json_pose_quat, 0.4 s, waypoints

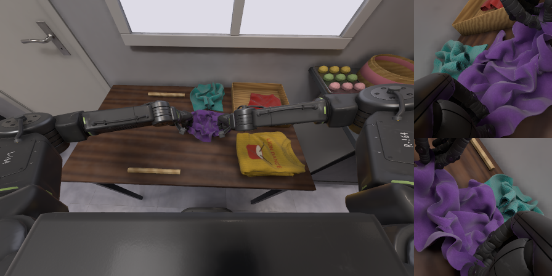R 485 -69 821, 0 0 -100, 91 42 0, 0, tips 13 32 103, 17 44 105, 4 44 105, -11 39 103, -23 41 92. L 500 88 820, 0 1 -100, -84 54 0, 0, tips 13 -36 103, 17 -47 105, 3 -44 104, -11 -41 103, -23 -42 92. Base. Head 0 58. Camera 123 0 1336, 53 0 -85, 0 -100 0
{"right": {"position": [0.485, -0.069, 0.821], "rotation": [0.001, 0.540, 0.841, 0.000], "gripper": 0.000, "thumb": [0.013, 0.032, 0.103], "index": [0.017, 0.044, 0.105], "middle": [0.004, 0.044, 0.105], "ring": [-0.011, 0.039, 0.103], "little": [-0.023, 0.041, 0.092]}, "left": {"position": [0.500, 0.088, 0.820], "rotation": [0.002, -0.478, 0.878, 0.003], "gripper": 0.000, "thumb": [0.013, -0.036, 0.103], "index": [0.017, -0.047, 0.105], "middle": [0.003, -0.044, 0.104], "ring": [-0.011, -0.041, 0.103], "little": [-0.023, -0.042, 0.092]}, "base": [0.000, 0.000, 0.000], "head": [0.002, 1.011]}

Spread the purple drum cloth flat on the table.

{"right": {"position": [0.493, -0.077, 0.878], "rotation": [0.012, 0.514, 0.857, 0.015], "thumb": [0.015, 0.047, 0.097], "index": [0.017, 0.034, 0.101], "middle": [0.004, 0.040, 0.103], "ring": [-0.011, 0.040, 0.102]}, "left": {"position": [0.502, 0.102, 0.877], "rotation": [0.006, -0.458, 0.889, -0.013], "thumb": [0.014, -0.050, 0.097], "index": [0.017, -0.037, 0.101], "middle": [0.003, -0.041, 0.103]}, "head": [0.003, 1.010]}
